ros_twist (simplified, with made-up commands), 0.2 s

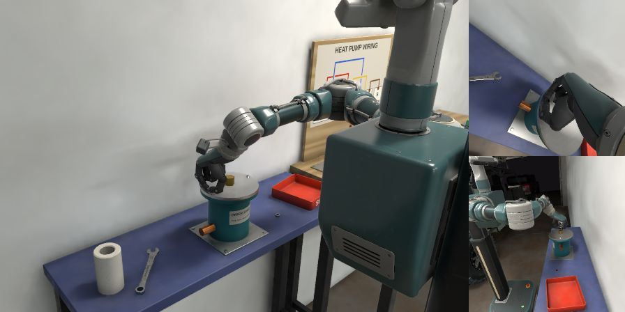R 510 -7 927, -2 -1 -100, 100 -4 -2, 1, tips 18 35 106, 19 57 108, 7 43 68, -10 41 60, -21 40 55. Camera -198 606 1407, 66 -65 -38, -69 -72 2

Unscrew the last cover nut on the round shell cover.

twist: {linear: {x: 0.005, y: 0.001, z: 0.001}, angular: {x: 0.01, y: -0.03, z: 2.00}}
gripper: {position: 0.000}
thumb: {thumb_x: 0.000, thumb_y: 0.000, thumb_z: 0.000}
index: {index_x: 0.000, index_y: 0.000, index_z: 0.000}
middle: {middle_x: 0.000, middle_y: 0.000, middle_z: -0.006}
ring: {ring_x: 0.000, ring_y: 0.000, ring_z: -0.005}
little: {little_x: -0.002, little_y: -0.001, little_z: -0.008}
